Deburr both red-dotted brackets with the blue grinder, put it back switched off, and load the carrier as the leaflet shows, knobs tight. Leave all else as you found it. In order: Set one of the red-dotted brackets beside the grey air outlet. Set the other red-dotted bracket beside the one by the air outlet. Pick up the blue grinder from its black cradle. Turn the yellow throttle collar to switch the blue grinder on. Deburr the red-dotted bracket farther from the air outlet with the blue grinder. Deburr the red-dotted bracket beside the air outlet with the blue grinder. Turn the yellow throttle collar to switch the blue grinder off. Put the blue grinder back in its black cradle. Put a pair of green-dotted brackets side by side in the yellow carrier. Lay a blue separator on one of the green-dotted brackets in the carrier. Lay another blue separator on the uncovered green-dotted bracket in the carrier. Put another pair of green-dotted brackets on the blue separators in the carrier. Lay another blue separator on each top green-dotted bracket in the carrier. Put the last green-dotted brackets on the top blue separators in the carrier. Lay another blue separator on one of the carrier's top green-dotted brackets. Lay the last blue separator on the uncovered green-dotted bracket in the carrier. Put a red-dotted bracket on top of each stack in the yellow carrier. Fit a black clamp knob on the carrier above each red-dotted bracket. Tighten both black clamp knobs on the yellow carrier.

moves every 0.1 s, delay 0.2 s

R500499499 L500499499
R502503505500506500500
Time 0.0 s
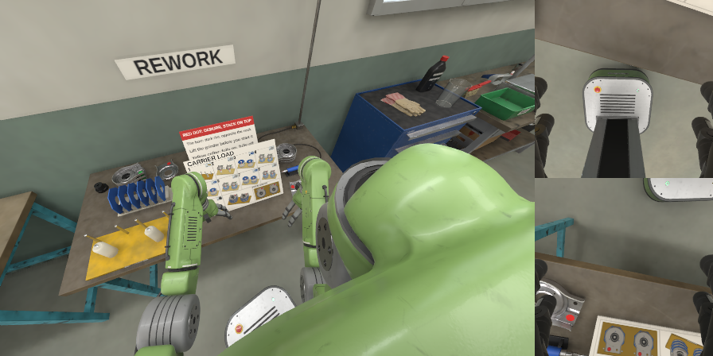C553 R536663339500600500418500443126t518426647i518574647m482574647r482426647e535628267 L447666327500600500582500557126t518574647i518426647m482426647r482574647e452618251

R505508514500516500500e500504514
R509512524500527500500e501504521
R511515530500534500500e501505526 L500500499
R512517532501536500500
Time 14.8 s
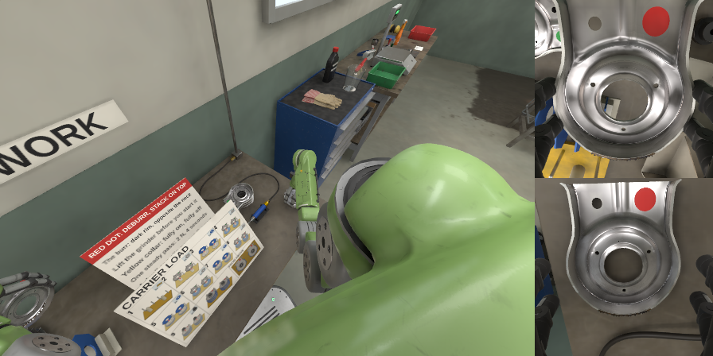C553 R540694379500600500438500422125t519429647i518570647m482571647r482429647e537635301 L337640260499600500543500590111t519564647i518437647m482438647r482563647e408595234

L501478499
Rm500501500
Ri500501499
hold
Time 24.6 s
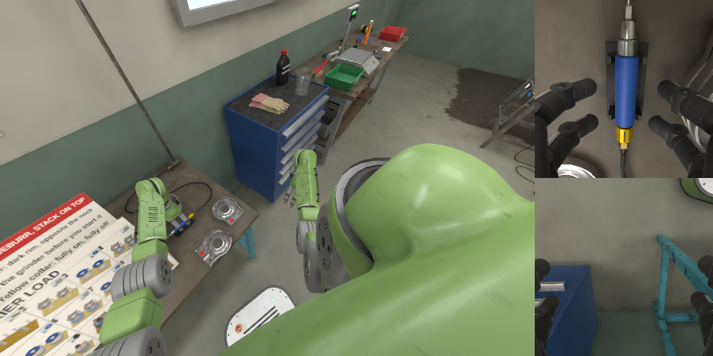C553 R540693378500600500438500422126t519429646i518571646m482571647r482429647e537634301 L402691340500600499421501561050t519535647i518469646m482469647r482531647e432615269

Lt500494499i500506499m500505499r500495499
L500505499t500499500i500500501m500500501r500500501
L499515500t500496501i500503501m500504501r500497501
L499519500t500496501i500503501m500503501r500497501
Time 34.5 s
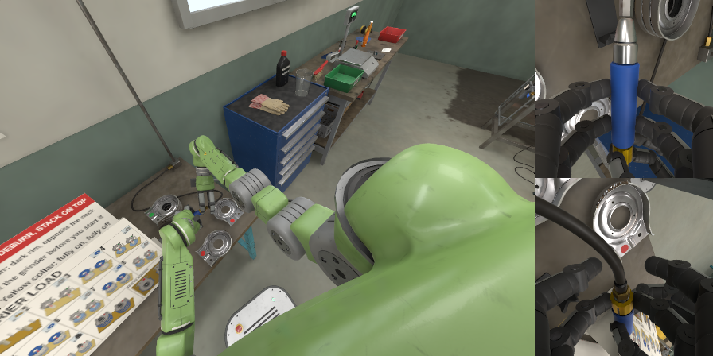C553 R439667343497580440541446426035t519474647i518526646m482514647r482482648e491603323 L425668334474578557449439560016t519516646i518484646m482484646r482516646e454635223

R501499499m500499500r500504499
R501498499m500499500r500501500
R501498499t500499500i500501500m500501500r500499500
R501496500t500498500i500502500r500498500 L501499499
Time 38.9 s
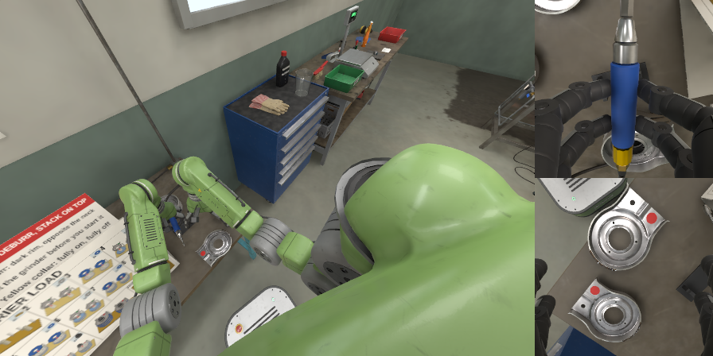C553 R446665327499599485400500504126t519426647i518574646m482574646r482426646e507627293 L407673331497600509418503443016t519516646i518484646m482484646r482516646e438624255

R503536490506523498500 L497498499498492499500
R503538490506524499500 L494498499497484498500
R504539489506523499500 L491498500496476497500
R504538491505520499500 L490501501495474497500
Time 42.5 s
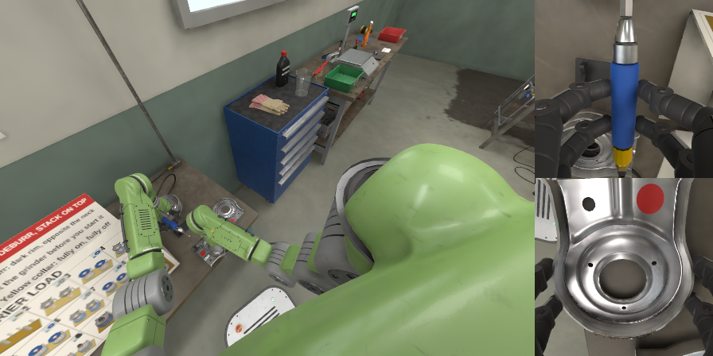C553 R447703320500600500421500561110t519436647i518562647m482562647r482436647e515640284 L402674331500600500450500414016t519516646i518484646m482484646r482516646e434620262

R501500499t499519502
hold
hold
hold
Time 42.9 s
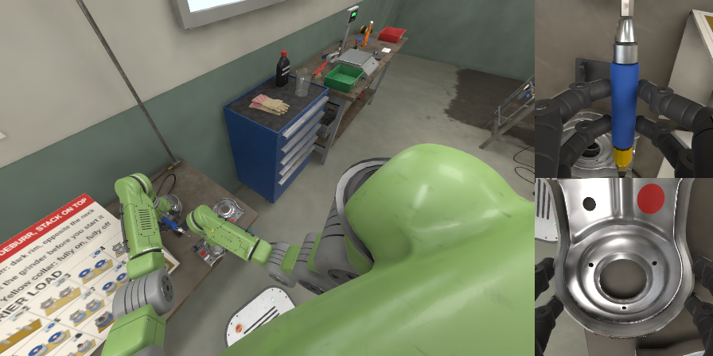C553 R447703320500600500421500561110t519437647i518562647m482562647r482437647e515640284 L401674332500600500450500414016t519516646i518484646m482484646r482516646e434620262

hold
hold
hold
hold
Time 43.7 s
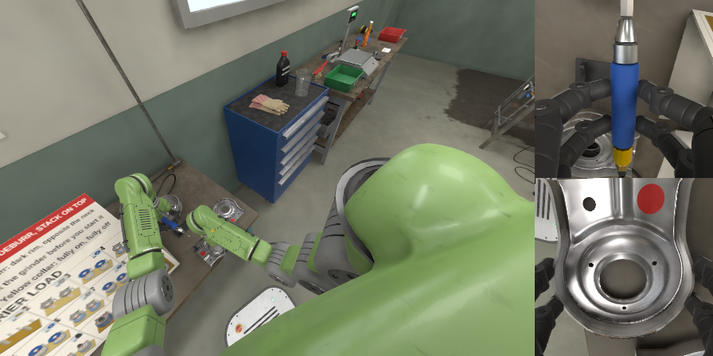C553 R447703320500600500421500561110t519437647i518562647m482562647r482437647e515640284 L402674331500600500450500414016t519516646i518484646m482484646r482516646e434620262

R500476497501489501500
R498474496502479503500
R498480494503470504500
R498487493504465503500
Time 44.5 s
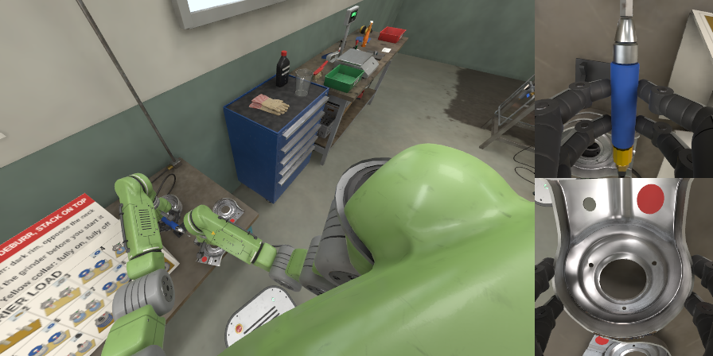C553 R446693317493600505400493503110t519437647i518562647m482562647r482437647e520640280 L401674331500600500450500414016t519516646i518484646m482484646r482516646e434620262

R499494492507462502500
R498493492508463502500
R498493492508463501500
R499494492509463501500
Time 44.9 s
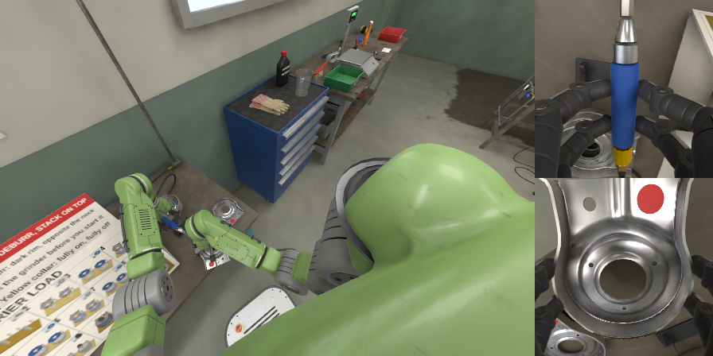C553 R445691314487599508411492455110t519437647i518562647m482562647r482437647e523641278 L402674331500600499450500414016t519516646i518484646m482484646r482516646e434620262

R498494492509463501500
R498494492510463500500
R498493493511464499500
R497493494511466499500
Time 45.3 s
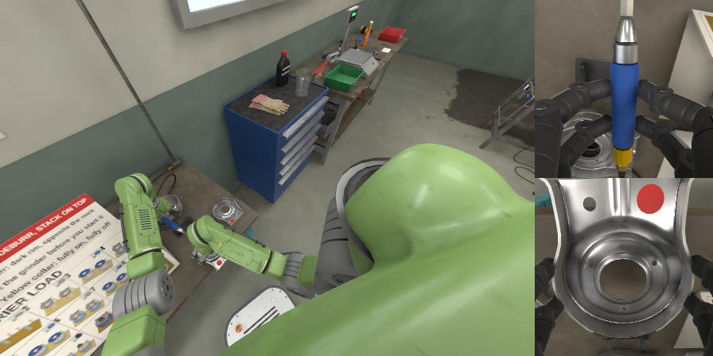C553 R443689311479597512454501411110t519437647i518562647m482562647r482437647e527641276 L401674331500600500450500414016t519516646i518484646m482484646r482516646e434620262

R494491496510469500500
R490489500507478500500
R487488505504489499500
R490491505501496500500
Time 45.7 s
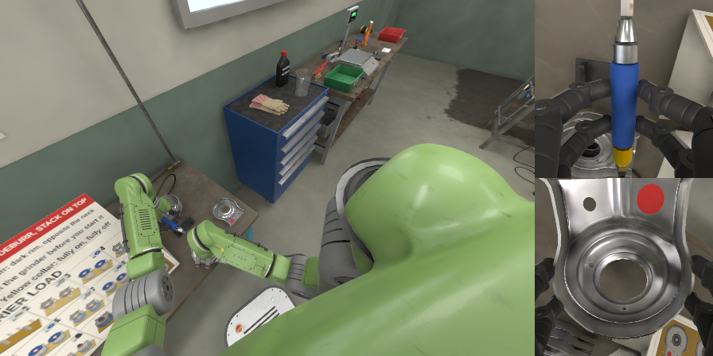C553 R440686309474595515500516401110t519437647i518562647m482562647r482437647e528641275 L401674332500600500450500414016t519516646i518484646m482484646r482516646e434620262

R496496501500499500500
hold
hold
hold
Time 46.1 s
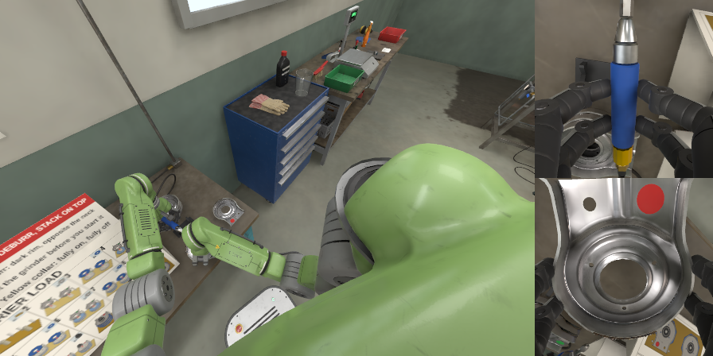C553 R437684311473595515506518402110t519437647i518562647m482562647r482437647e526640276 L402674331500600499450500414016t519516646i518484646m482484646r482516646e434620262

hold
hold
hold
hold
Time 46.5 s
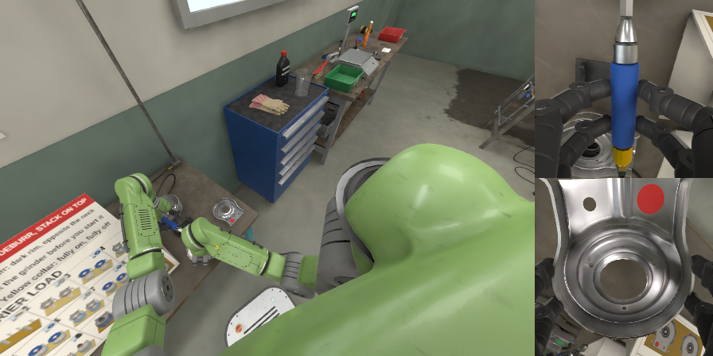C553 R437684311473595516506518402110t519437647i518562647m482562647r482437647e525640276 L401674331500600500450500414016t519516646i518484646m482484646r482516646e434620262

hold
hold
hold
hold
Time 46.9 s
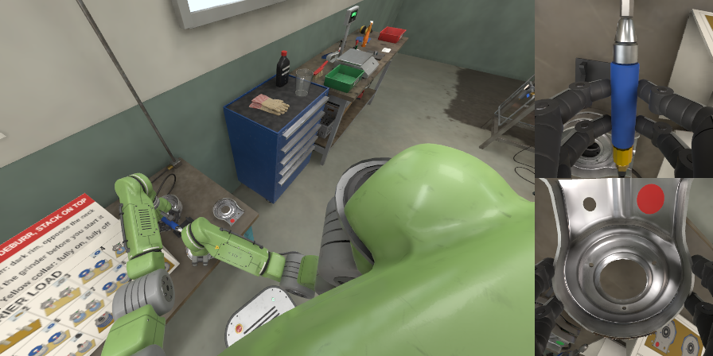C553 R437684311473595516506518402110t519437647i518562647m482562647r482437647e525640276 L402674331500600500450500414016t519516646i518484646m482484646r482516646e434620262

hold
Ri501469501m501469500r501533501
hold
hold
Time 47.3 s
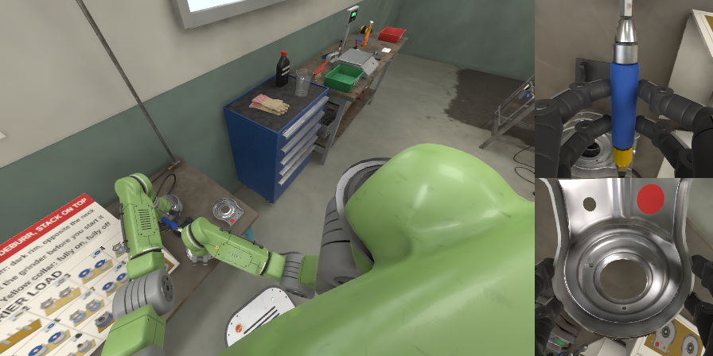C553 R437684311473595516506518402110t519437647i518562647m482562647r482437647e525640276 L401674331500600500450500414016t519516646i518484646m482484646r482516646e434620262

hold
hold
hold
hold
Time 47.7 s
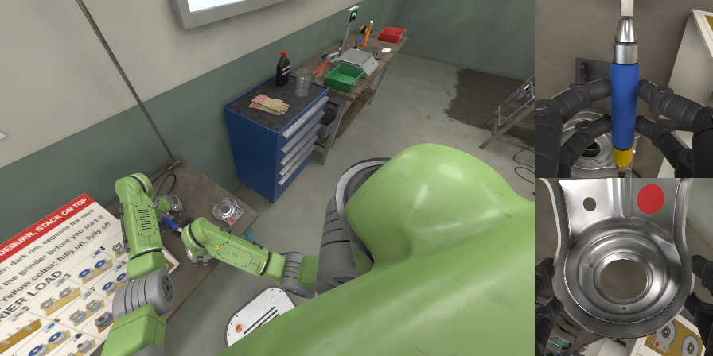C553 R437684311473595516506518402110t519437647i518562647m482562647r482437647e525640276 L401674331500600500450500414016t519516646i518484646m482484646r482516646e434620262

hold
hold
hold
hold
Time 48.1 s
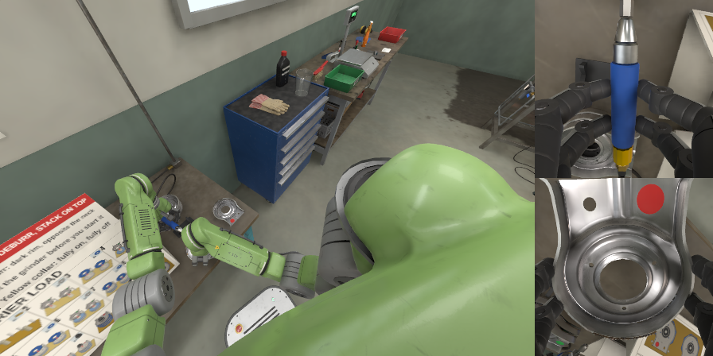C553 R437684311473595516506518402110t519437647i518562647m482562647r482437647e525640276 L401674331500600500450500414016t519516646i518484646m482484646r482516646e434620262

hold
hold
hold
R502494499
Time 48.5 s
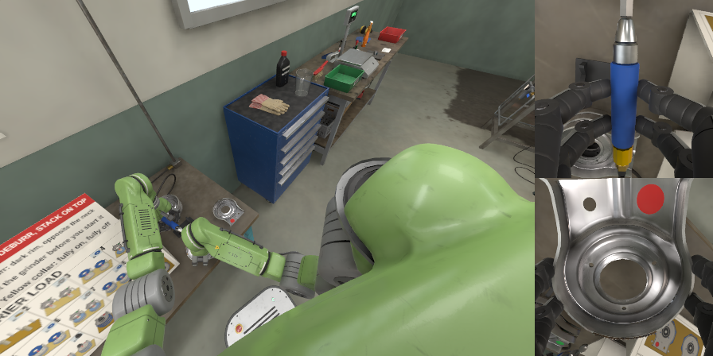C553 R437684311473595516506518402110t519437647i518562647m482562647r482437647e525640276 L401674331500600500450500414016t519516646i518484646m482484646r482516646e434620262

R502490499
R502488499500501500500
R502489499500502499500
R501491499500503500500i501468501m501469501r501533501
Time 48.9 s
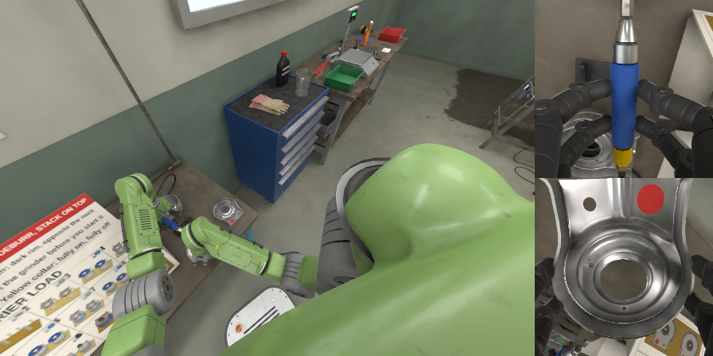C553 R437682311473595516506518402110t519437647i518562647m482562647r482437647e525640276 L401674331500600500450500414016t519516646i518484646m482484646r482516646e434620262

R500493499499503501500
R500495499499504501500
R500496499499505501500i501468501m501469501r501533501
R501497499499505501500i501468501m501469501r501533501
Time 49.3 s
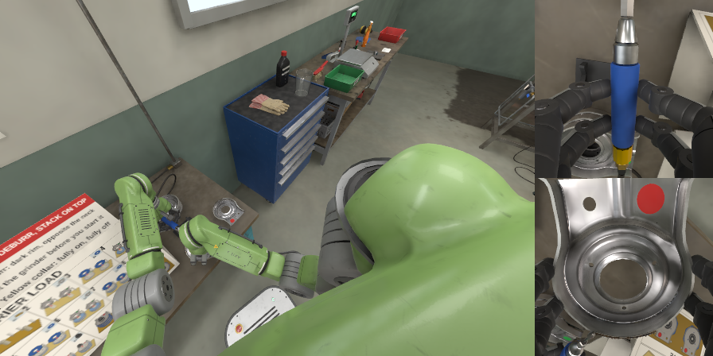C553 R438679311474595515501516401110t519437647i518562647m482562647r482437647e524639277 L401674332501600499450500414016t519516646i518484646m482484646r482516646e434620262

R501497499499505501500i501468501m501469501r501533501
R501497499499506501500i501468501m501469501r501533501 Li501541475m501544470r501458473
R501497499499505501500i501468501m501469501r501533501
R501497499499505502500i501468501m501469501r501533501
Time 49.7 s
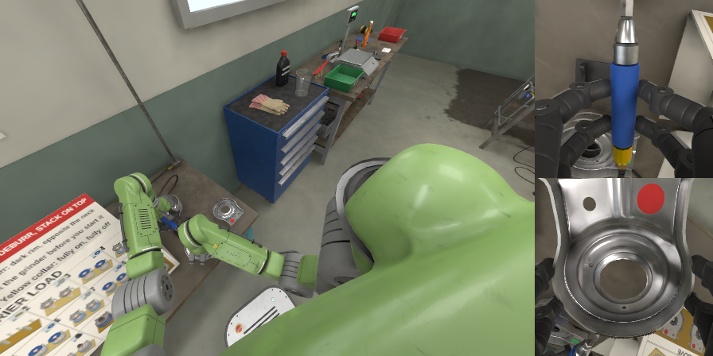C553 R437679311475595516493514401110t519437647i518562647m482562647r482437647e524639277 L401674331501600499449500414016t519516646i518484646m482484646r482516646e434620262

R500497499499505502500i501468501m501469501r501533501
R501498499499505501500i501468501m501469501r501533501
R501498499499505501500i501468501m501469501r501533501
R501497499499506501500t499519502i501468501m501469501r501533501
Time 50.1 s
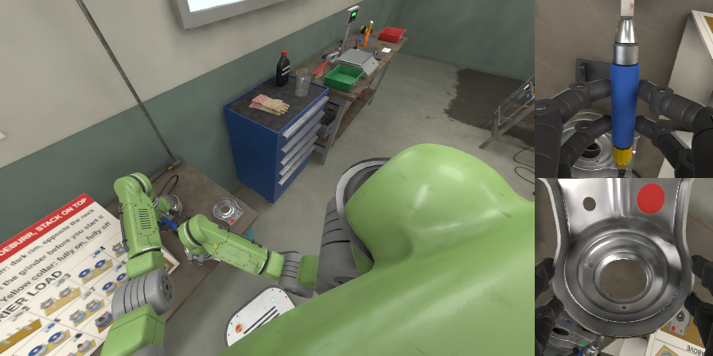C553 R437679311474595516485512402110t519437647i518562647m482562647r482437647e524640277 L401674331501600499449500414016t519516646i518484646m482484646r482516646e433620262

R500497499499505502500i501468501m501469501r501533501
R500497499499505502500i501468501m501469501r501533501
R501498499499505501500i501468501m501469501r501533501
R501497499499505501500i501468501m501469501r501533501
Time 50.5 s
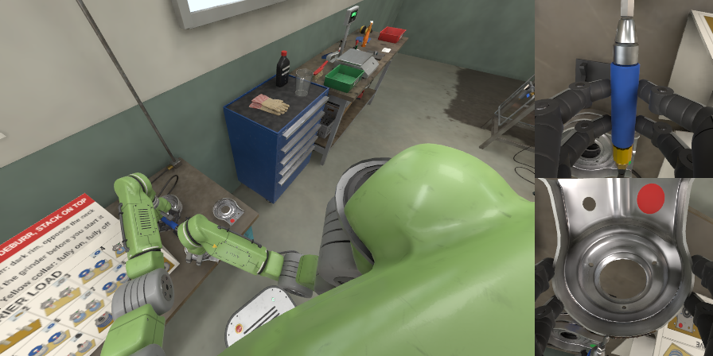C553 R437679311474595516477510403110t519436647i518562647m482562647r482437647e524640277 L402674331501600499449500414016t519516646i518484646m482484646r482516646e434620262

R501498499499505501500i501468501m501469501r501533501
R501498499499505501500i501468501m501469501r501533501
R501498499499505501500i501468501m501469501r501533501
R501497499499506502500i501468501m501469501r501533501
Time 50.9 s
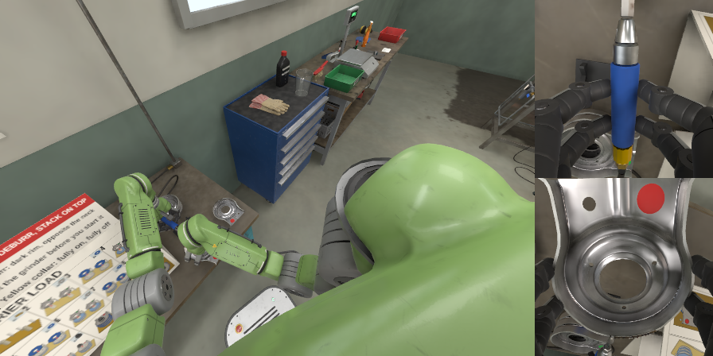C553 R437679311475595516471508405110t519436647i518562647m482562647r482437647e524640277 L402674331501600499449500414016t519516646i518484646m482484646r482516646e434620262

R501497499499506502500i501468501m501469501r501533501
R501497499499505501500i501468501m501469501r501533501
R501497499499505501500i501468501m501469501r501533501
R501498499499505501500i501468501m501470501r501533501
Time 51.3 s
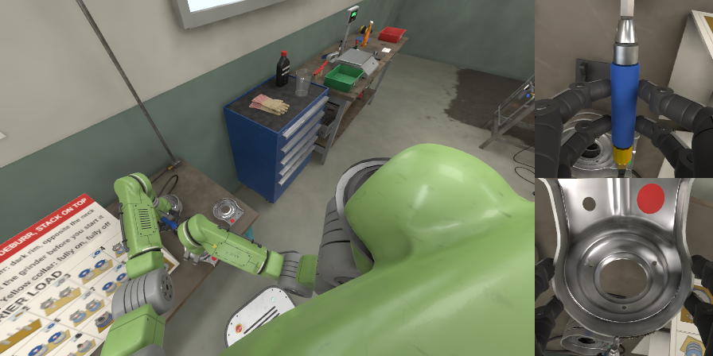C553 R437679311475595516462505408110t519436647i518562647m482562647r482437647e524640277 L402674331501600499449500414016t519516646i518484646m482484646r482516646e434620262

R501498499499505501500i501468501m501470501r501533501
R501498499499505502500i501468501m501469501r501533501
R501497499499505502500i501468501m501469501r501533501
R501497499499505501500i501468501m501469501r501533501
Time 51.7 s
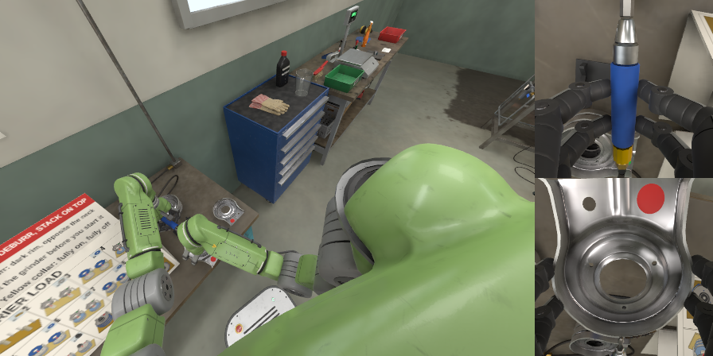C553 R437679311475596516455503411110t519436647i518562647m482562647r482437647e524640277 L402674331501600499449500414016t519516646i518484646m482484646r482516646e434620262

R501497499499505501500i501468501m501470501r501533501
R501498499499505501500i502469501m501470501r501533501
R501498499499505501500i502468501m502470501r501533501
R500497499499506502500i502468501m502470501r502533501
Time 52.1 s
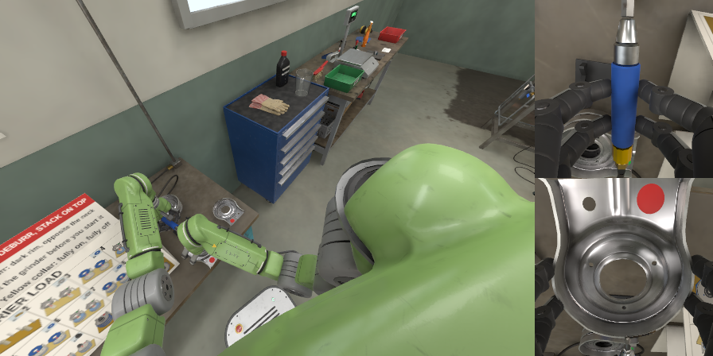C553 R437679311475596516449501414110t519436647i518562647m482562647r482437647e524640277 L401674331501600499449500414016t519516646i518484646m482484646r482516646e434620262

R501497499499506502500i502468501m502470501r502533501
R501497499499505501500i502468501m502470501r502533501
R501497499499505501500i502468501m502470501r502533501
R500497499499505501500i502468501m502470501r502533501
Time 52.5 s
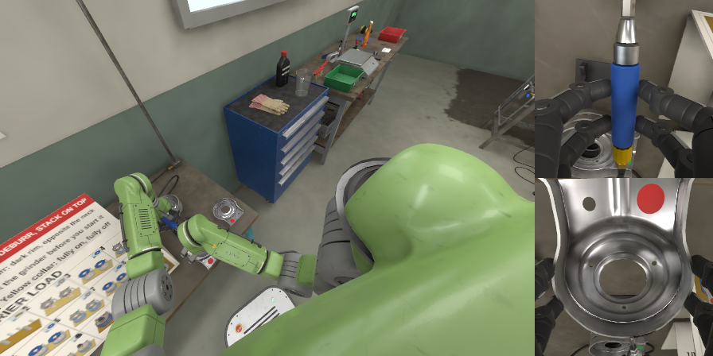C553 R437679311475595516441498419110t519436647i518562647m482562647r482437647e524640277 L402674331501600499449500414016t519516646i518484646m482484646r482516646e434620262

R501498499499505501500i502468501m502470501r502533501
R501498499499505502500i502468501m502470501r502533501
R501498499499505502500i502468501m502470501r502533501
R501497499499505501500i502468501m502470501r502533501
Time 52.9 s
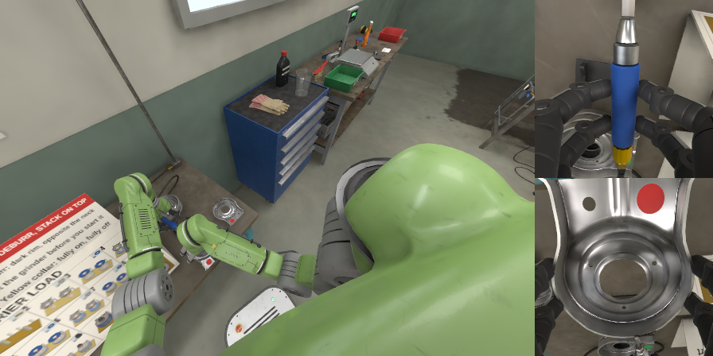C553 R437679311475596516435496424110t519436647i518562647m482562647r482437647e524640277 L402674331501600499449500414016t519516646i518484646m482484646r482516646e434620262

R501497499499505501500i502468501m502470501r502533501
R501497499499505501500i502468501m502470501r502533501
R501498499499506501500i502468501m502470501r502533501
R501498499499506502500i502468501m502470501r502533501
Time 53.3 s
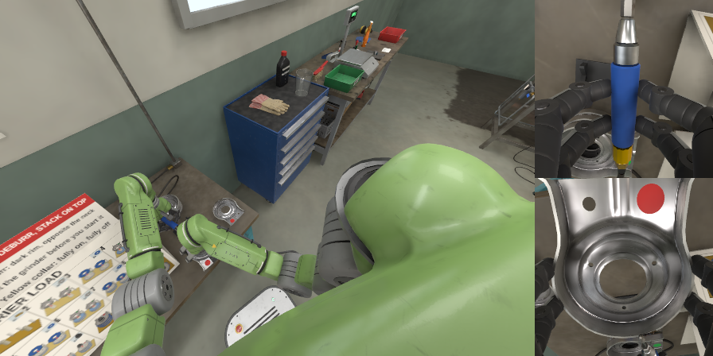C553 R437679311475596516430494429110t519436647i518562647m482562647r482437647e523640277 L401674331501600499449500414016t519516646i518484646m482484646r482516646e434620262

R501498499498505502500i502468501m502470501r502533501
R501497499498505501500i502468501m502470501r502533501
R501497499499505501500i502468501m502470501r502533501
R501498499499505501500i502468501m502470501r502533501
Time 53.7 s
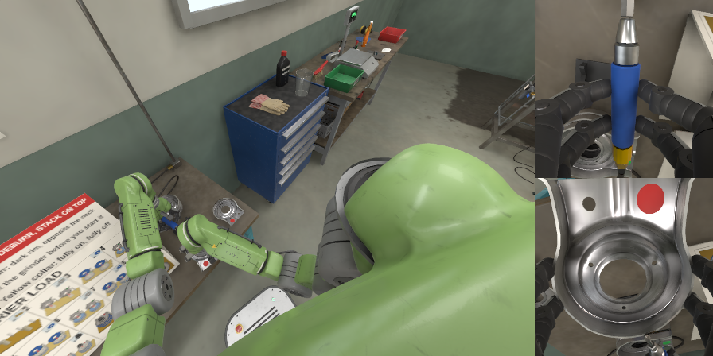C553 R437679311475596515424490436110t519436647i518562647m482562647r482437647e523640277 L402674331501600499449500414016t519516646i518484646m482484646r482516646e434620262

R501498499499505501500i502468501m502470501r502533501
R500497499499505502500i502468501m502470501r502533501
R501497499499505502500i502468501m502470501r502533501
R501498499499505501500t498520502i502468501m502470501r502533501
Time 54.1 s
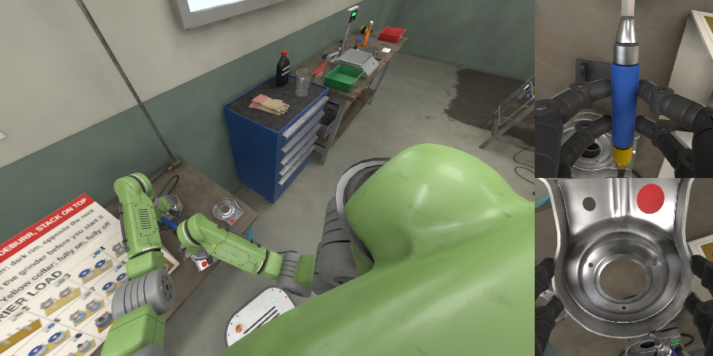C553 R437679311475596515419489442110t519436647i518562647m482562647r482437647e523640277 L402674331501600499449500414016t519516646i518484646m482484646r482516646e434620262

R501498499499505501500i502468501m502470501r502533501
R501497499499505501500i502468501m502470501r502533501
R501498499499506501500i502468501m502470501r502533501
R501502499499505502500i502468501m502470501r502533501
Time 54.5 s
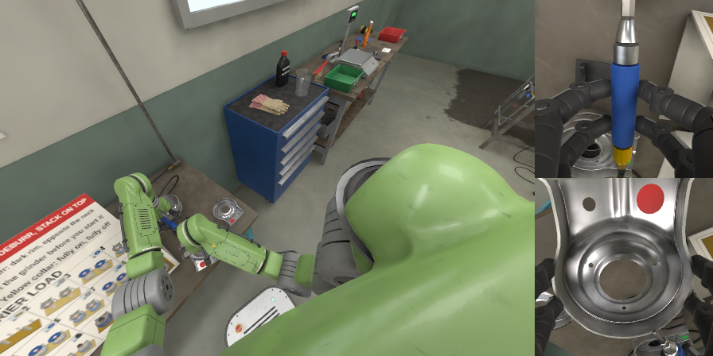C553 R437679311475596515415486449110t518436647i518562647m482562647r482437647e523640277 L402674331501600499449500414016t519516646i518484646m482484646r482516646e434620262

R501507499499505502500i502468501m502470501r502533501
R501508499i502468501m502469501r502533501
R501508498i502468501m502469501r502533501
R501504499i502468501m502469501r502533501
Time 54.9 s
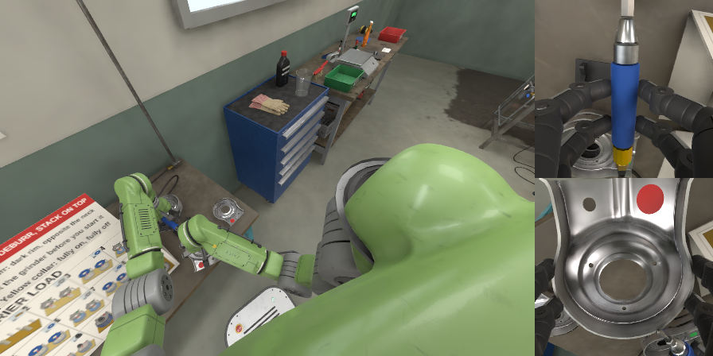C553 R437681311475595516412484456110t518436647i518562647m482562647r482437647e524641277 L402674331501600499450500414016t519516646i518484646m482484646r482516646e434620262

Ri502468501m502470501r502533501
Ri502468501m502470501r502533501
Ri502468501m502469501r502533501
Ri502468501m502469501r502533501
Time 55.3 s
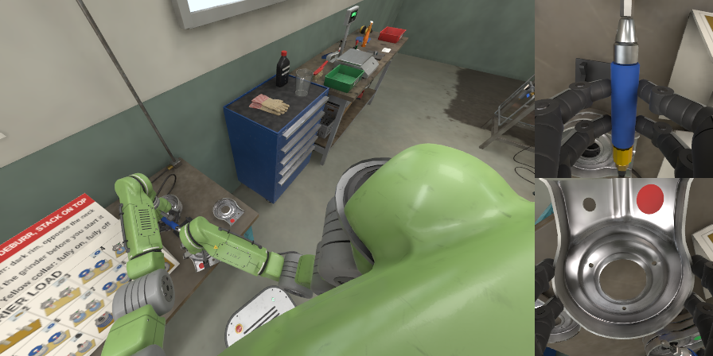C553 R437683311475595516412484456110t518436647i518562647m482562647r482437647e524641277 L402674331500600499450500414016t519516646i518484646m482484646r482516646e434620262

Ri502468501m502469501r502533501
R501498499500501500500i502468501m502470501r502533501
Ri502468501m502470501r502533501
Ri502468501m502469501r502533501
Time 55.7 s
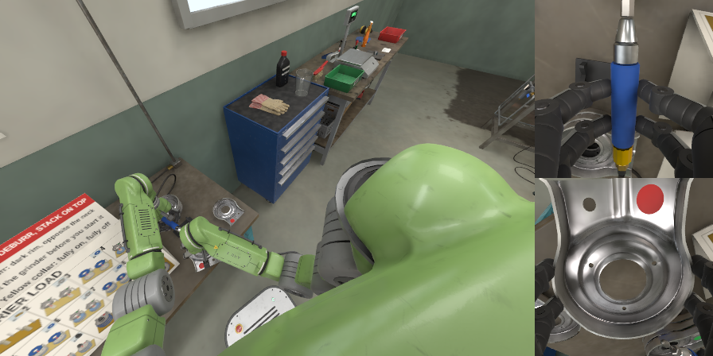C553 R437683311475595516412484456110t518436647i518562647m482562647r482437647e524641277 L401674331500600500450500414016t519516646i518484646m482484646r482516646e434620262

R501499499i502468501m502469501r502533501
Ri502468501m501469501r501533501
Ri501468501m501470501r501533501
Ri501468501m501470501r501533501
